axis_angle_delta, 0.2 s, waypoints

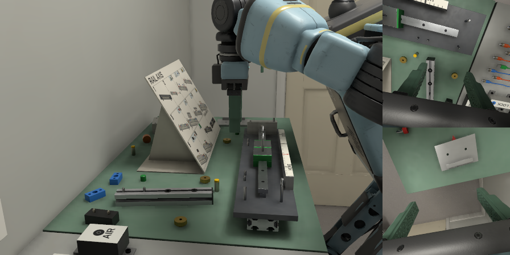R 369 -380 1066, 0 0 -100, 100 0 0, 102. L 369 380 1067, 0 0 -100, -1 100 0, 65. Base. Camera 325 1100 1268, 18 -94 -28, -98 -17 -3

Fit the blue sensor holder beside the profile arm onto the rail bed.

right position: 0.0 0.0 0.0
left position: 0.7 0.0 -0.3; rotation: 0.02 -0.07 1.00 8.0; gripper: 6.0
base: 0.0 0.0 0.0
